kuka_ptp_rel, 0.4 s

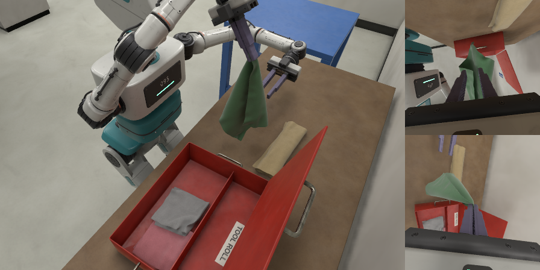R joints 145 -10 -82 49 101 -108 -27, 442 68 447, 58 -4 -81, 81 -2 58, 2. L joints 80 70 -75 83 161 -84 -83, 450 234 195, -8 -97 -24, 100 -8 0, 32. Torso joints 285. Base. Camera 711 -583 904, -36 54 -76, 82 57 1

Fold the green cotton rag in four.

R: GRIP(0.0)
